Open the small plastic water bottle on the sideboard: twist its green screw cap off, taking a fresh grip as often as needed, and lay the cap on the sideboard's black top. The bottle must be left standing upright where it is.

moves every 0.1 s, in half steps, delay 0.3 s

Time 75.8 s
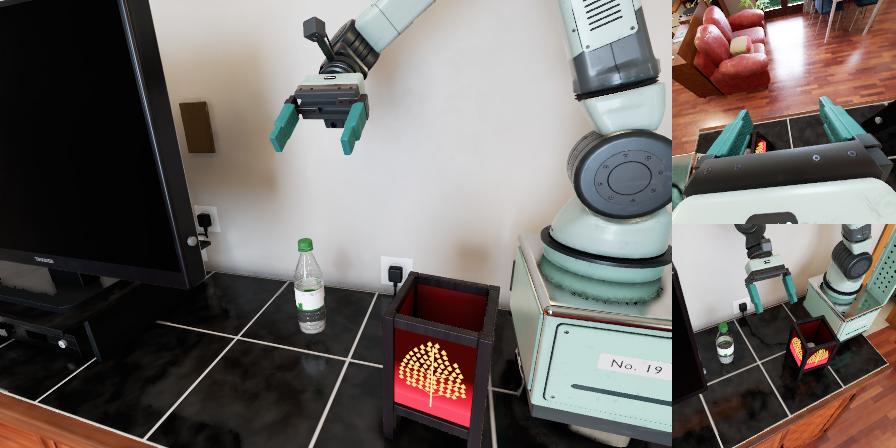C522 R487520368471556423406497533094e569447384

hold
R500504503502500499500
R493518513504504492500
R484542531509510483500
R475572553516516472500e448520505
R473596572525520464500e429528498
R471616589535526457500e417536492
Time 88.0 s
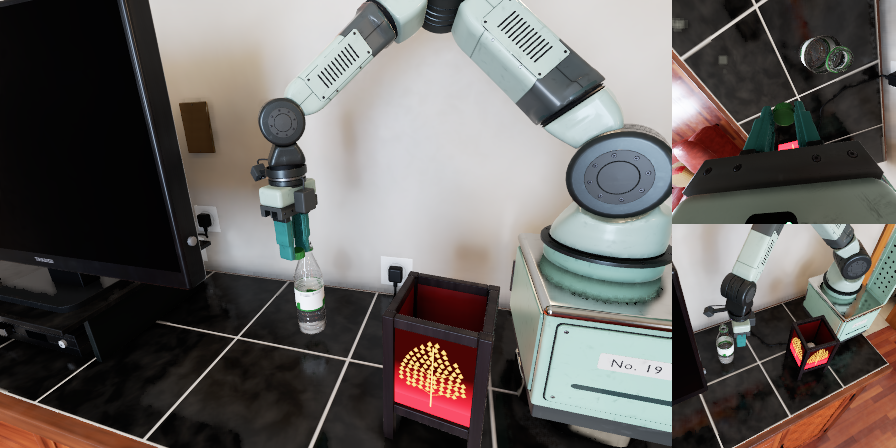C522 R474574386500600500555500583030e537469401

R499606460
R498610471
R499610483
R500608490
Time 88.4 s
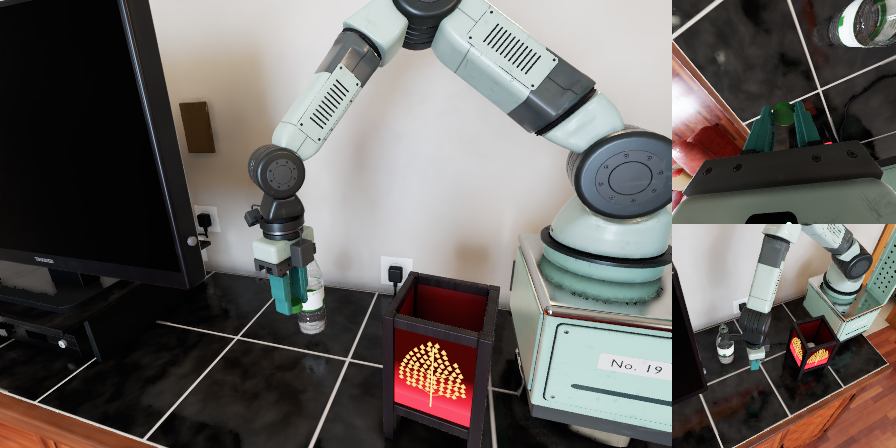C522 R474594372501600500555499583030e525479394

R499594496
R500574497
R500548500
R500530500
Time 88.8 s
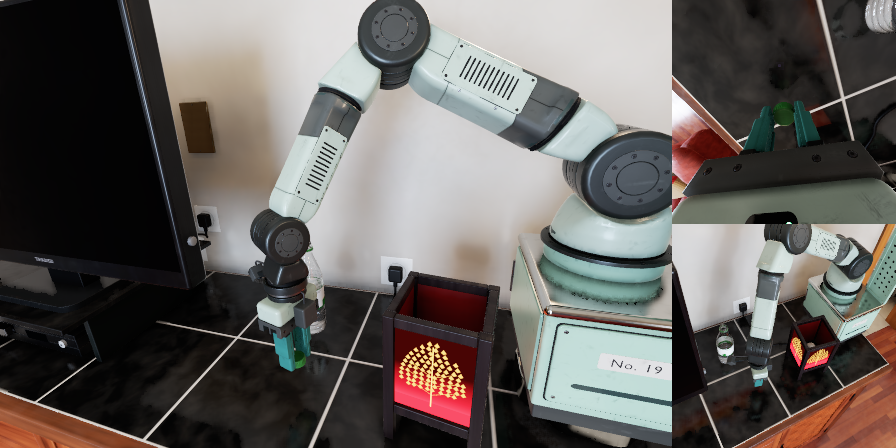C522 R473617369501600500555500583030e515494390

R500520500
R500514500
R500508500
hold
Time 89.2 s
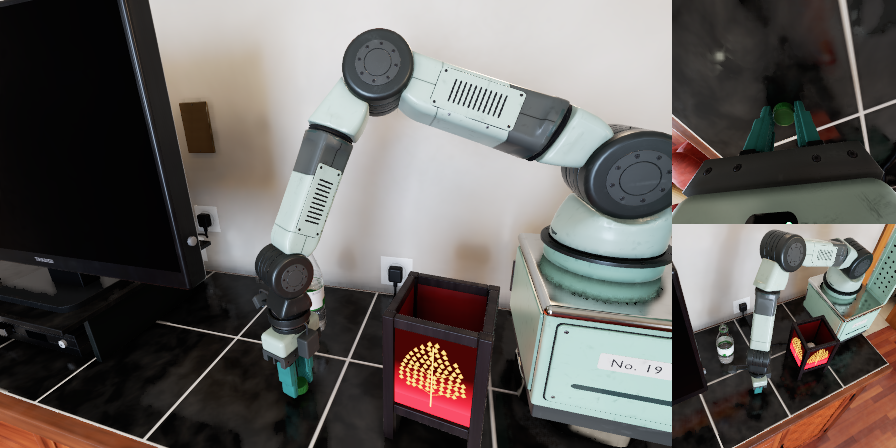C522 R474627368501600500555500583030e512500389

hold
R500500500500500500526
hold
hold
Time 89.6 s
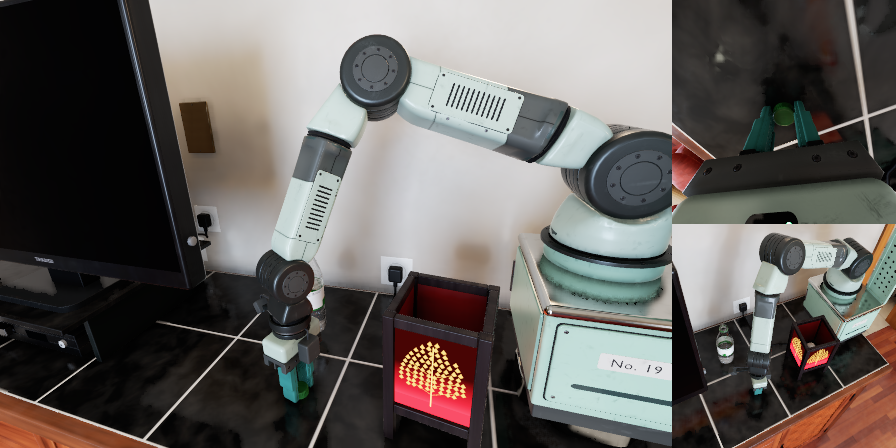C522 R474628368501600500555500583030e511500388

hold
hold
hold
R500490500
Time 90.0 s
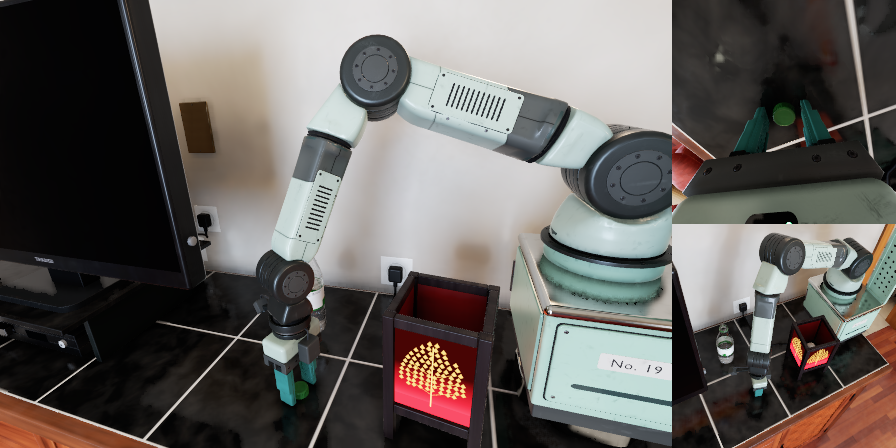C522 R474628368501600500555500583056e511500388

R500472500500500503500
R497446500499500506519
R497420500500500510500
R496404501501500514500
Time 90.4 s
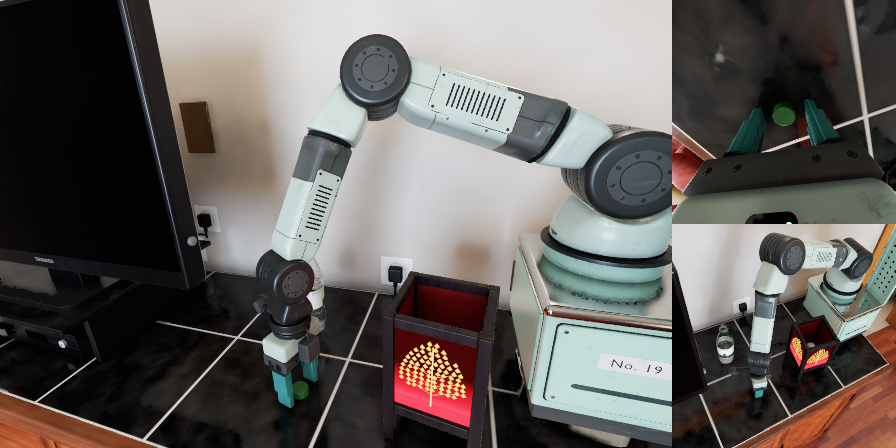C522 R474627368500600500555500583056e512498389

R494398499501500520500
R494400499499500524500
R493404501498500527500
R493418501500500526500
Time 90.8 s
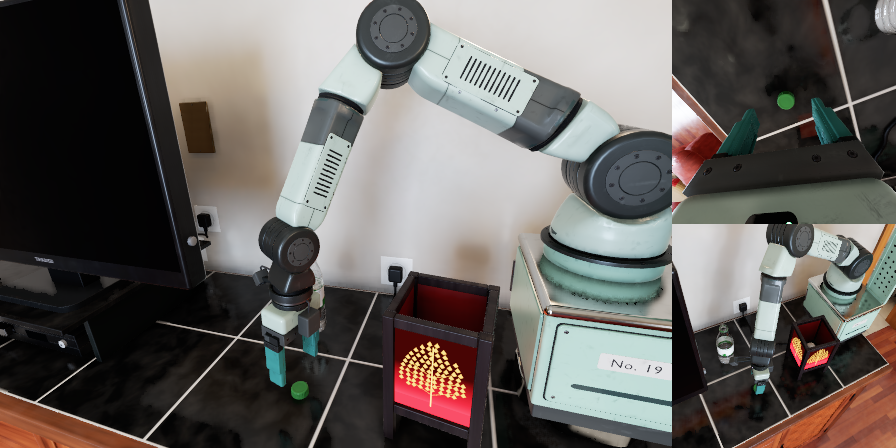C522 R473609368491600500555505583075e522481388

R496446498499500518500
R497470500499500511500
R498488501
hold
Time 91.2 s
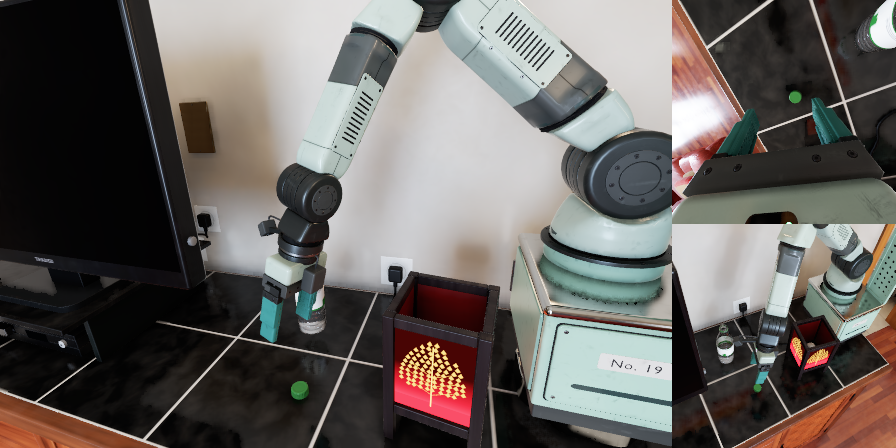C522 R471590368472596500553516583075e534467383

hold
hold
hold
hold
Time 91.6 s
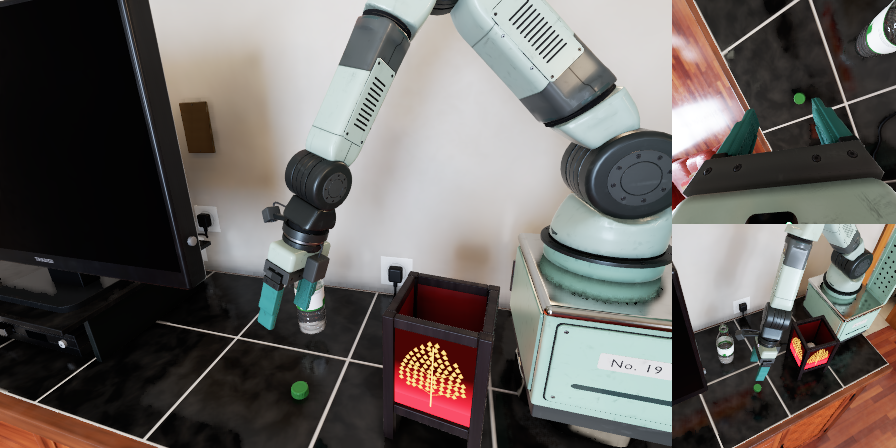C522 R471588368469595499553518583075e535466383

hold
hold
hold
hold
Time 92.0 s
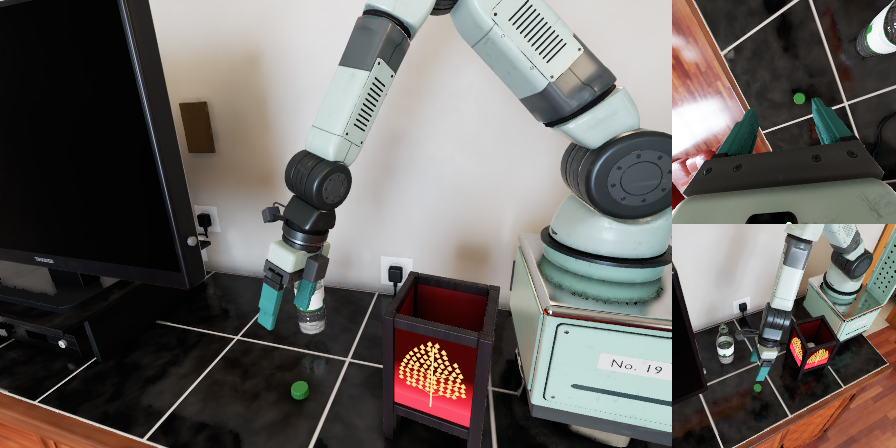C522 R471588368469595499553518583075e535466383

hold
hold
hold
hold
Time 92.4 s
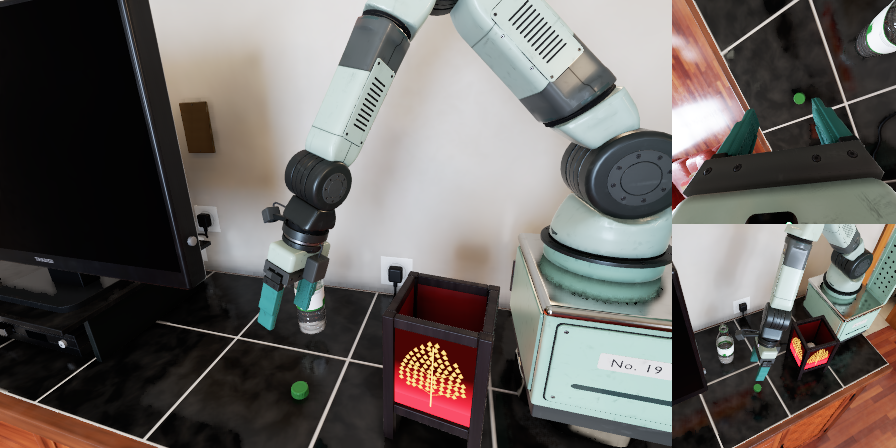C522 R471588368469595499553518583075e535466383

hold
hold
hold
hold
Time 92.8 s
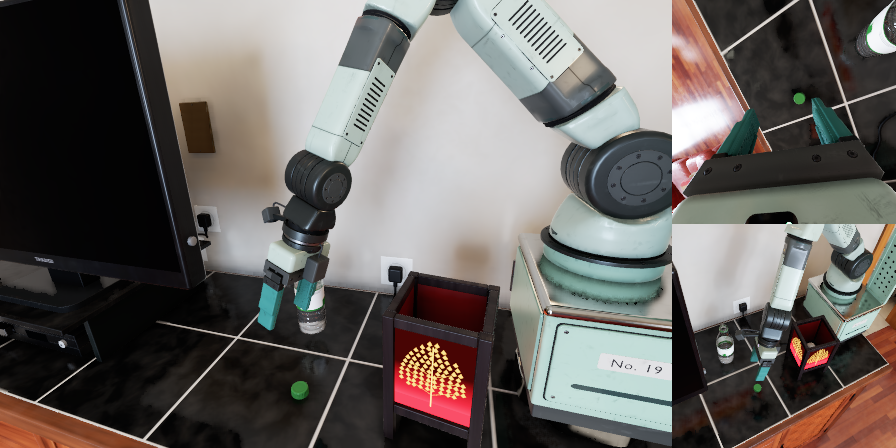C522 R471588368469595499553518583075e535466383

done
